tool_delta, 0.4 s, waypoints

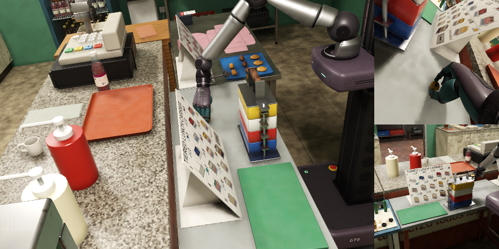R -19 853 1277, 0 100 0, -18 0 -98, 15, tips 15 26 125, 15 69 126, 6 44 74, -10 40 66, -22 39 59. Base. Camera 872, -7 56 82, 99 13 0

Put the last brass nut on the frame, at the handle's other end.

R500499501500500500485t500505499i500493499m500500500r500501499l500500500 B500500500
